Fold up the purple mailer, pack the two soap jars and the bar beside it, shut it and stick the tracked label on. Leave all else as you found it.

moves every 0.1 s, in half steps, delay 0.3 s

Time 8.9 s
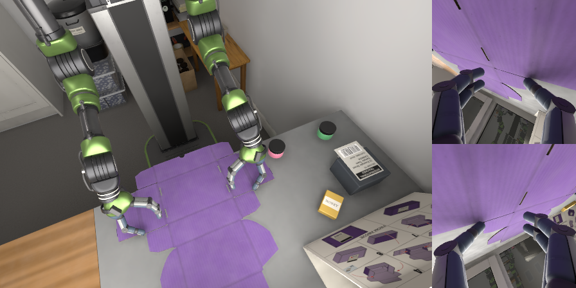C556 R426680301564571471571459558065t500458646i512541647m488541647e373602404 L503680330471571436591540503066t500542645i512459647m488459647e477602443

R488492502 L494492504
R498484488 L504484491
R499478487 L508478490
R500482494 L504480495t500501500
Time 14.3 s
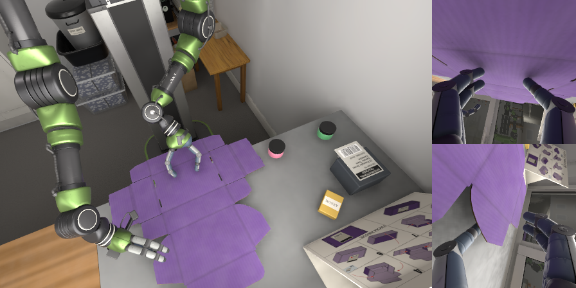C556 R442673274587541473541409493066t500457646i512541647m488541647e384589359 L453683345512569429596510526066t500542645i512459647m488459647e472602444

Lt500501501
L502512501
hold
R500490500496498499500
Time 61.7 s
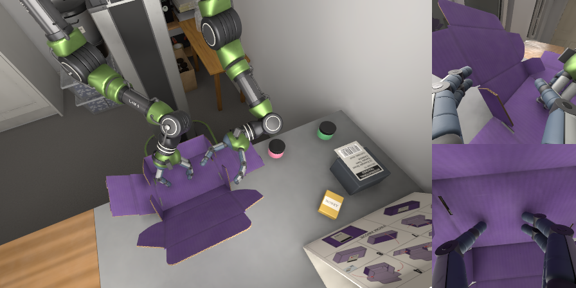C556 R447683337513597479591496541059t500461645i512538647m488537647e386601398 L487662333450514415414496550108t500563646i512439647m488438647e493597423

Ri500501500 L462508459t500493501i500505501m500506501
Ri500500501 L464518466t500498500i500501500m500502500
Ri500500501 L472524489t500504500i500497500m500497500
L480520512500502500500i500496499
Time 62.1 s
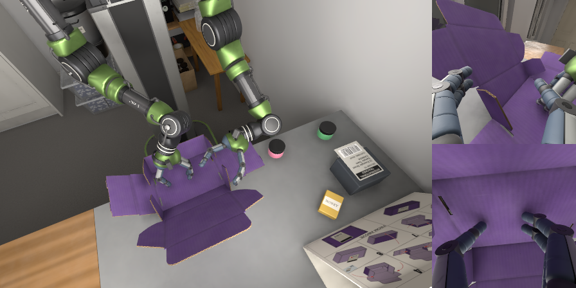C556 R447683337513597479591496540059t500461645i512538647m488537647e386601398 L484662330450514415414496550104t500561646i512440647m488440647e493596421

L483508526500504500500t500505500i500496500m500495500
L484496535500506500500t500503500i500496500m500496500
Ri500499500 L483488543497510501500t500504500i500495500m500495500
L481486553497514503500
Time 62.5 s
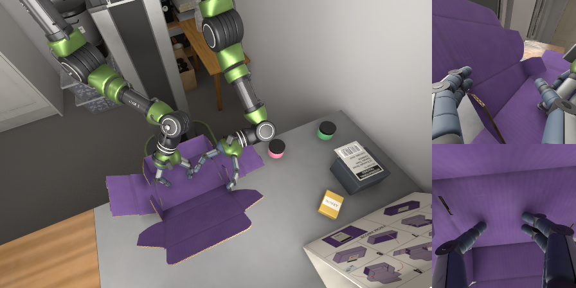C556 R447683337513597479591496540059t500461645i512538647m488537647e386601398 L480665330449514415414496551110t500564646i512437647m488437647e493595418

L479486563497518503500t500505500i500496500m500495500
L477490568499520504500i500497500
L478494571498520506500m500498500
L478504566491520501500
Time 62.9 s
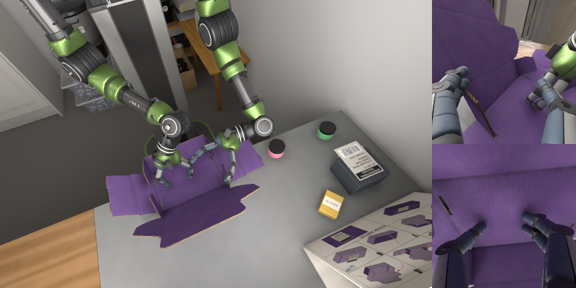C556 R447683337513597479591496540059t500461646i512538646m488537647e386601398 L477663338443512419418496557121t500569646i512432647m488430646e490598426

Rt500501501 L481514559483518495500
L485520543477512493500m500502501
L489520528475506492500t500497500i500503500m500505501
L493514512483502495500t500495501i500504501m500505502
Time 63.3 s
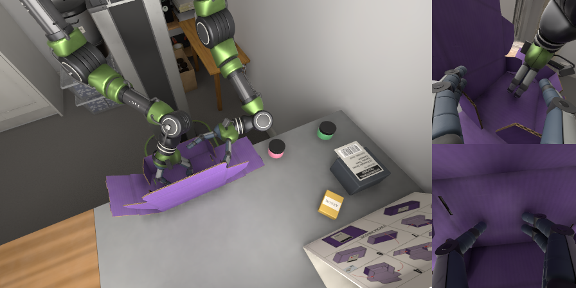C556 R447683337513597479591496540059t500461646i512538646m488537647e386601398 L474663349434509425425499566126t500572646i512430647m488427646e488599430

L499506504490500498500t500488503i500510502m500511503
L501502498t500479504i500517504m500518504
L501500496499498502500t500471502i500523503m500524503
L502500494t500476500i500519501m500520501
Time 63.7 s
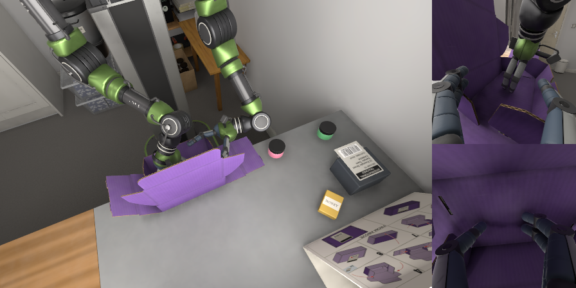C556 R447683337513597479591496540059t500461646i512538646m488537647e386601398 L473666353432502426427509567116t500566647i512434648m488432648e489599428

L502500494499498502500t500483498i500514499m500515499
L504500495499498502500t500489496i500510497m500511497
Lt500497497i500503498m500505498
L502500494499498502500t500506499i500496499m500497499
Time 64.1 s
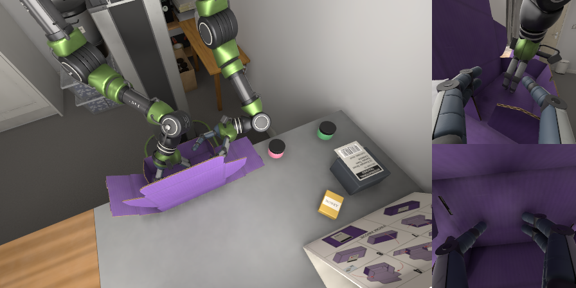C556 R447683337513597479591496540059t500461646i512538646m488537647e386601398 L473666353433501426426508567063t500537649i512458650m488457650e490598427

L502500494499498502500t500504500i500500499m500501499
Ri500498501 L502500494499496502500t500511499i500495498m500495498
Lt500506499i500499499m500498499
L501502496t500515499i500490499m500488499
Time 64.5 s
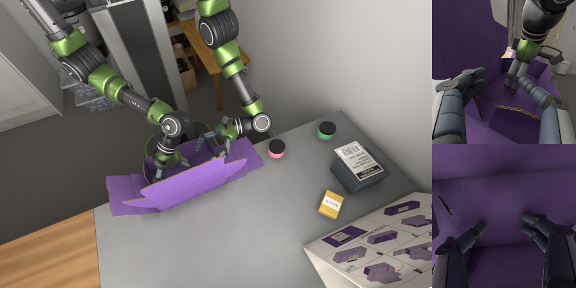C556 R447683337513597479591496540059t500461646i512538646m488537647e386601398 L474666352434500425425508566059t500537646i512460648m488461648e491598427

L502502494501498503500t500507499i500497500m500493499
L502502494501496503500t500510499i500495500m500489499
L502502494t500503499i500500499m500493499
L502502494501496503500t500501500i500501500
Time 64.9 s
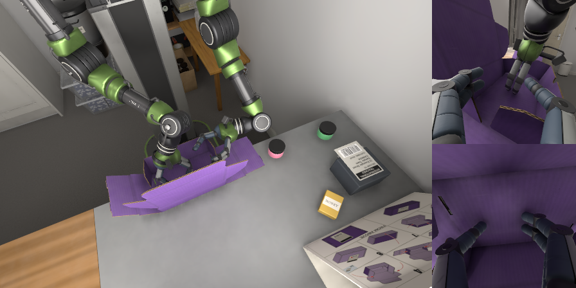C556 R447683337513597479591496541059t500461646i512538647m488537647e386601398 L474665351435500424424508565077t500549645i512454647m488456647e491598427

L503504493t500494501i500503500m500503500
Ri500499500 L503504493503498503500t500484500i500510500m500512500
L503504493503498503500t500474498i500517499m500520499
L501504492502496505500t500470494i500523497m500523497
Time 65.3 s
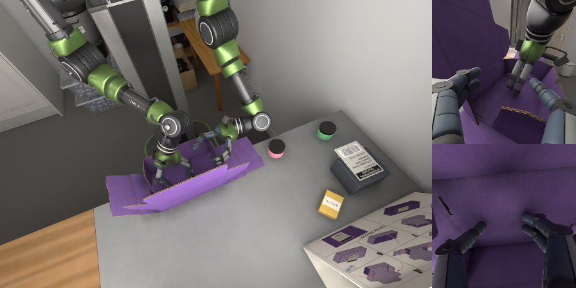C556 R447683337514597479591496541059t500461646i512538647m488537647e386601398 L475665351437500422422508563080t500551645i512455646m488453646e490598427

L501502492t500477495i500518497
Rt500502500 L500500494500496504500t500494499i500506499m500504500
L501500496t500504502i500497501m500496501
L501500496499496502500t500509503i500493502m500493502
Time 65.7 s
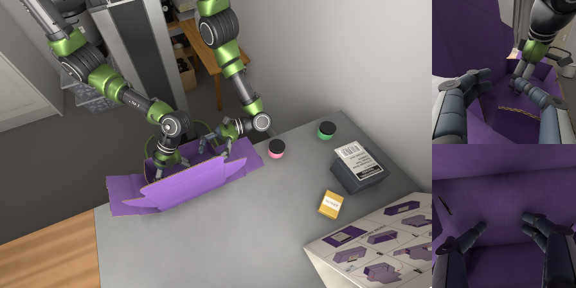C556 R447683337513597479591496540059t500461646i512538647m488537647e386601398 L475666350439499421421506561025t500520641i512477644m488478644e491598427

Ri500498500 Lt500509503i500494502m500493502
L502502494499496502500t500510502i500494501m500492502
R497514501 L502502494499494502500t500505502i500498501m500495502
R497502501 L503502493499492502500m500495501
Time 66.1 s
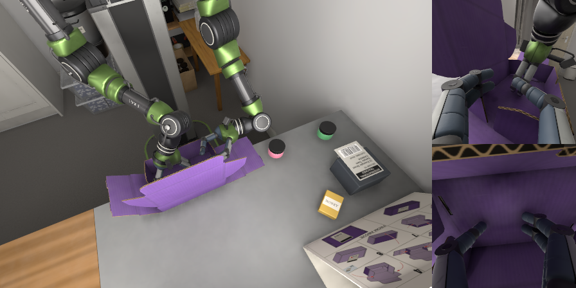C556 R447683337513597479591496541059t500461645i512538646m488537647e386601398 L476665349440499420420506559035t500526644i512473646m488476645e491598427

R497484501 L502504494501492503500t500497501i500503500m500498501
R491448505 L503504493501494503500t500493499i500506499m500504500
R486412507m500499500 L502502494501494503500t500484495i500512497m500512497
R477394510506498490500t500501500i500499500m500498500 L501502498499494502500t500476491i500519495m500519494
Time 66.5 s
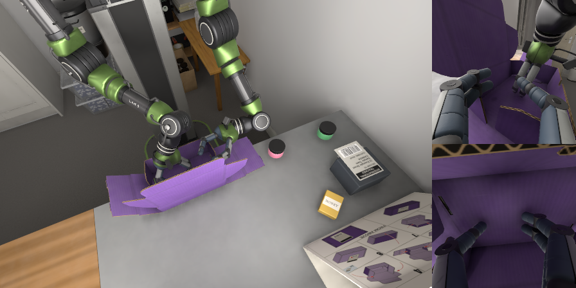C556 R447683337514597480591496541058t500462645i512537646m488537647e386601398 L477665349444498417418506556041t500530646i512471647m488474646e490599428

R466392510511496478500 L501502498497492501500t500478491i500518494m500517494
R452384507517494468500m500499500 L501500498497492501500t500486495i500513497m500512497
R436376503520492461500 L501500498497492501500t500495500m500506500
R413370491524490456500 L501500498497490501500t500501504i500501502m500500502
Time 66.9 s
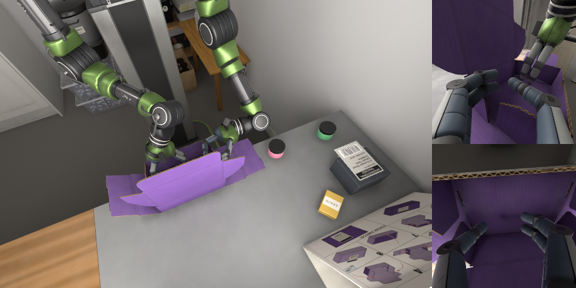C556 R444668338519597483590490541056t500463646i512536647m488536647e378602402 L478666348447498416416505553001t500508638i512488642m488491641e490599428

R392376480526490452500 L503502499497490501500t500503504m500501502
R374402465526490452500 L503502499498490499500i500500502m500499502
R364432452523490453500 L503502497498490499500t500503503i500499502m500497502
R356470440523490453500 L503502497498490499500t500500501i500500501m500501500
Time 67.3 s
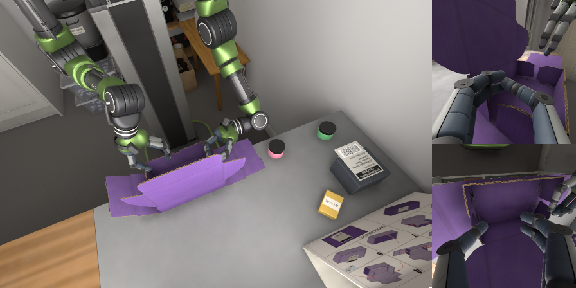C556 R432647337542591496583463542055t500463646i512536647m488536647e368602412 L478666347451497413413505549000t500505640i512493643m488494643e489599430

R351506432524490451500 L504502495496490500500t500500501m500500501
R350540427525490449500 L503502497496490500500t500501501i500499501m500498501
R359574428525490449500 Lt500503502m500496502
R376600438524490451500 Lt500504502i500498502m500495502
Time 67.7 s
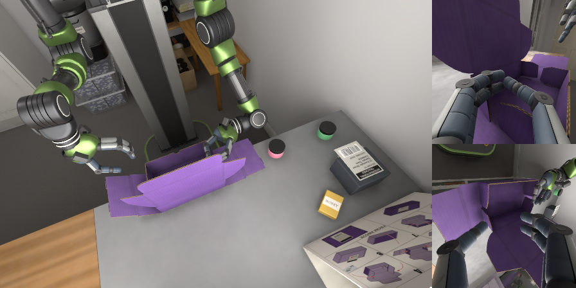C556 R410640329565575512566437539055t500463646i512536647m488536647e372602413 L479666347456497410410505544000t500507642i512492644m488495644e487600432

R409616453522492457500 Li500498501m500494502
R440624467520492461500 Li500498501
R475622486518494466500 Lt500502501
R498612499516494470500 Lm500495502
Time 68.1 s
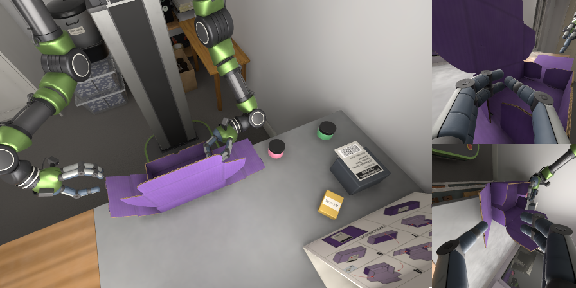C556 R390653319582551525542415532055t500463646i512536647m488536647e370601394 L480666346458496409409505542001t500510644i512490646m488494644e487600433

R510578508513496479500 Li500499500
R508542507 Lt500501500
Li500499500
Lt500501500
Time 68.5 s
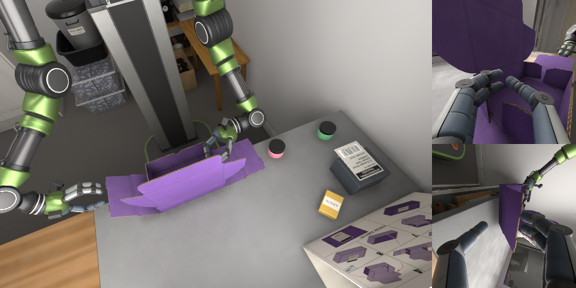C556 R387671317589531533524406525055t500463646i512536647m488536647e364597376 L480666346458496409409506541004t500512645i512489646m488493645e487600433

hold
hold
R517506511499502502500t500497500i500503500m500503500
R535506520500504500500t500496500i500504500m500504500
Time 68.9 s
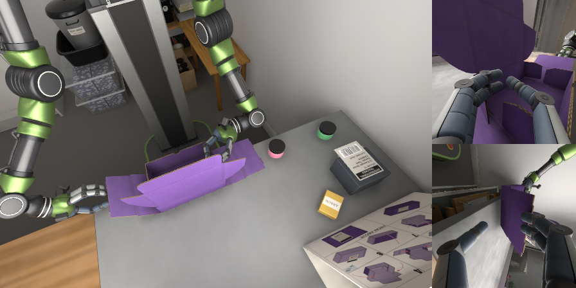C556 R388673317589530533523406524055t500463646i512536647m488536647e363596374 L480666346458496409409506541006t500512645i512488646m488491645e487600433

R557486529504504491500t500495500i500505500m500505500
R574460532507500483500
R591442536t500495500i500505500m500505500
R602438541504498491500
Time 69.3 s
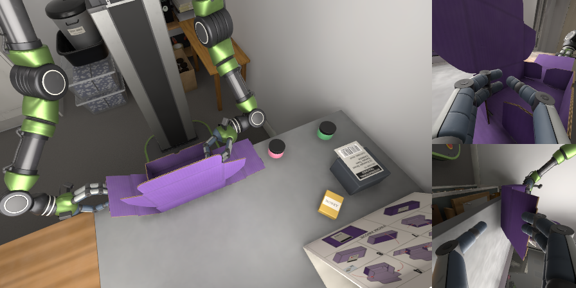C556 R392673320590529532522405523062t500460646i512539647m488539647e365597378 L480666346458496409409506541006t500513645i512488646m488491646e486600433

R603450543t500494500i500505500m500507500
R599466544501502498500t500496500
R589484540496502509500t500495500i500506500m500509500
R579496534492504520500i500504500m500508500 L498502499
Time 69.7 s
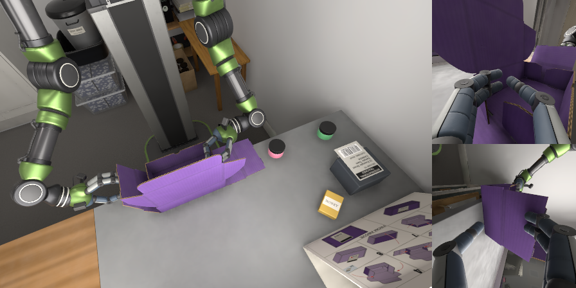C556 R408664325591523533517404521072t500455646i512544647m488543647e370600389 L480666346458496409409506541006t500513645i512488646m488491646e486600433

R564508528484506528500t500496500i500504500m500508499
R553516523480506529500t500496500i500504500m500507499
R538516517475506529500m500501500
R529512514475506529500t500501500i500499500m500495500
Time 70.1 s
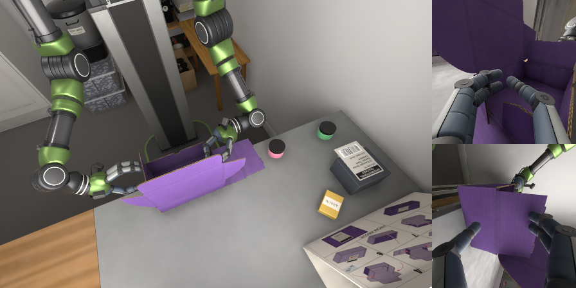C556 R420663331590530532523406523082t500450646i512548647m488551647e373602397 L480666346458496409409506541006t500513645i512488646m488491646e487600433

R520510510475508531500t500505500i500496500m500495501
R515510510475510531500t500511500i500491500m500492501
R512512509472510532500t500517499i500486500m500488500
R510514508472510532500t500509499i500490500m500494500
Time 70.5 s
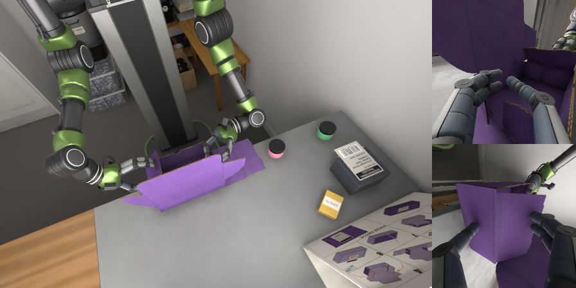C556 R427666333583551523542416535084t500449646i512550646m488551646e372602409 L480666346458496409409506541006t500513645i512488646m488491646e487600433

R510516508472510532500t500505500m500497500
R510518508472512532500t500506500i500492500m500497500
R507520505474510528500m500496500
R505522504477510521500t500506500i500493500m500496500
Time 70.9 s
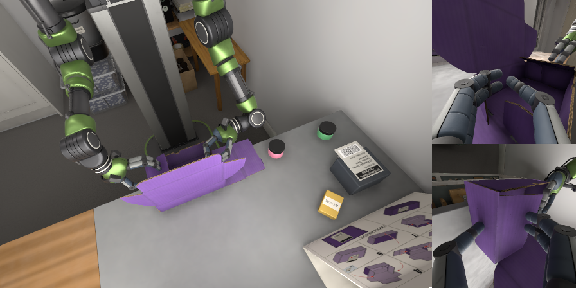C556 R428668334573568509558431543068t500458645i512543646m488543647e369601416 L480666346458496409409505541006t500513645i512488646m488491646e487600433

R501526503480508513500t500505500i500492500m500496500
R497528501482506508500t500505500i500492500m500496500
R496528500486504503500i500492500m500496500
R494526500487502499500t500505499i500492499m500496499
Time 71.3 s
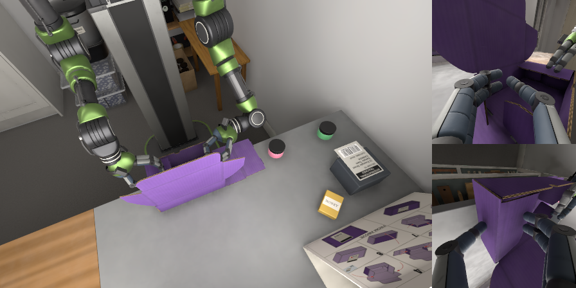C556 R429671334563577495569446548059t500463645i512540646m488539647e366601420 L480666346458496409409505541006t500513645i512488646m488491646e487600432

R494526500488500497500i500491499m500496499
R492526499490500498500t500504500
R494520500t500503500i500492500m500497500
Rt500504500i500492500m500497500
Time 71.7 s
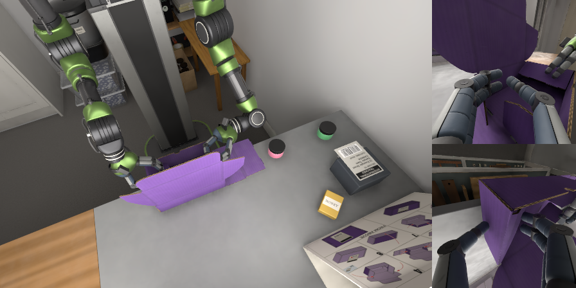C556 R428675334563577488570451551050t500467644i512536646m488534646e364600422 L480666346458496409409505541006t500513645i512488646m488490646e487600432

R497508501498500499500t500505500i500492500m500496500
Rt500506499i500491499m500495499
Rt500507499i500491499m500495500
Rt500508498i500490498m500495499
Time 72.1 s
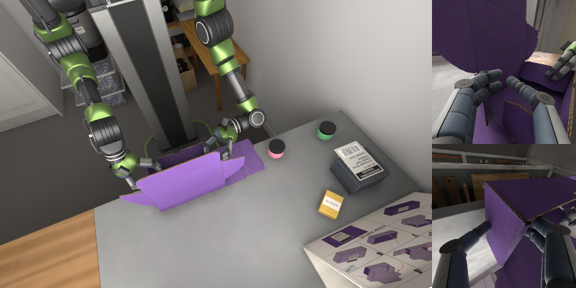C556 R427677334563576486570452553043t500471645i512531646m488531646e363600422 L480666346458496409409505541007t500513645i512488646m488490646e487600432

Rt500509498i500490498m500495499
Rt500510498i500490498m500495499
Rt500509498i500492499m500497500
Rt500505500i500494500m500501501
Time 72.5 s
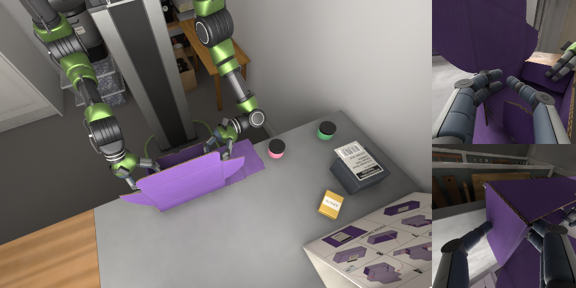C556 R427677334563576485570452553036t500473644i512528646m488525645e363600423 L480666346458496409409505541007t500513645i512488646m488490646e487600432

Rt500503500i500497500m500503501
Rt500501500i500498500m500504501
R503502499503504510500t500505499i500496499m500501500
R507504492501512529500t500509497i500492498m500497499
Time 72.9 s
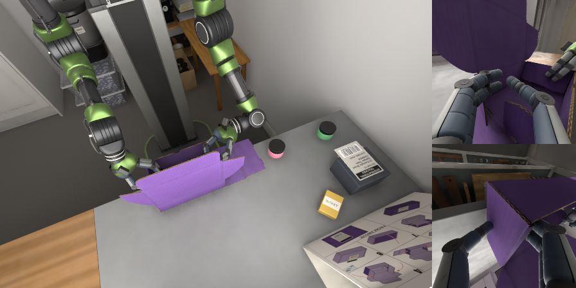C556 R427677334563576485570452553034t500473645i512526646m488524645e363600423 L480666346458496409409505542007t500513645i512488646m488490646e487600432

R511506489502518548500t500515496i500487497m500492498
R513508488503520557500t500516495i500486497m500491498
R514508491504520560500t500516495i500486497m500491498
R514508493504518560500t500512497i500490498m500495499
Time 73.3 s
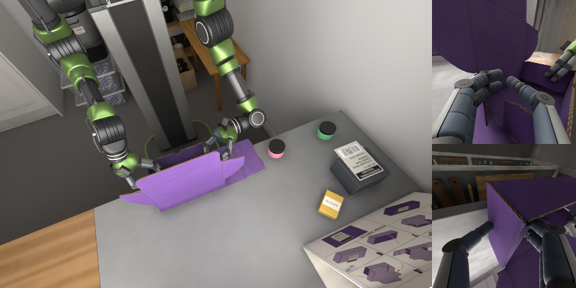C556 R427678333552583483578461549030t500476644i512524646m488522645e364601419 L480666346458496409409505541007t500513645i512488646m488490646e487600432

R512508496503516557500t500506500i500496500m500499501
R511508500500514549500t500502501i500500501m500503502
R506508500498510538500t500509498i500495500m500498500
R503506499497506523500t500518492i500488496m500490496
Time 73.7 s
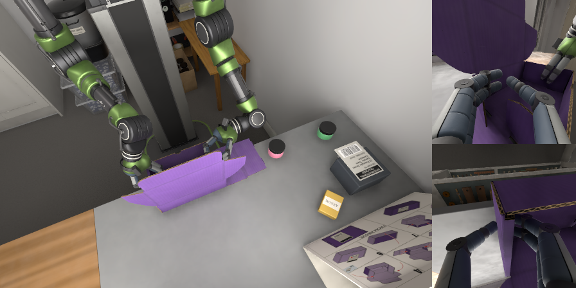C556 R428680331525595481590485541017t500482643i512516644m488516644e370602409 L480666346458496409409505542007t500513645i512488646m488490646e487600432

R496504499500502511500t500519492i500487495m500489496
R492502499503500499500t500521491i500485495m500488496
R492500499506498491500t500521491i500486495
R492500499508496486500t500520491i500487495m500489496
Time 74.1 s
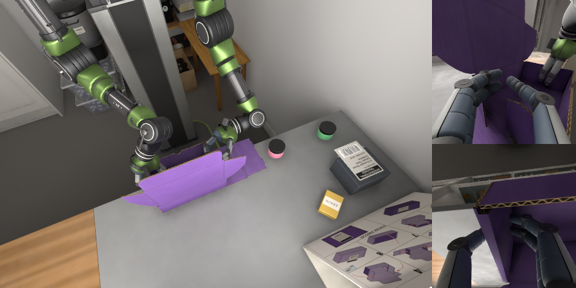C556 R428680331504598479593504536014t500483643i512515644m488514644e379602401 L480666346458496409409505542007t500513645i512488646m488489646e487600432

R492500499510494480500i500488496m500489496
R492498499510494474500t500516493i500487496
R490498498513492467500t500511496i500490497m500491497
R487498499517492457500t500508498i500491497m500493498
